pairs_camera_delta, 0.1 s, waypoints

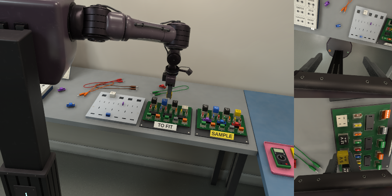R 118 -23 1469, -6 85 53, -18 51 -84, 27. L -333 -266 1176, -6 85 52, 100 8 -1, 110. Base. Camera 824, 6 -85 -52

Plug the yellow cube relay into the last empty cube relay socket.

R: position x=+67 y=+16 z=-10 rotation rx=-0.4 ry=+0.2 rz=+0.4 grip=-27 | L: position x=+0 y=+0 z=+0 rotation rx=+0.0 ry=+0.0 rz=+0.0 | base forward=+0 left=+1 turn_left=+0.0
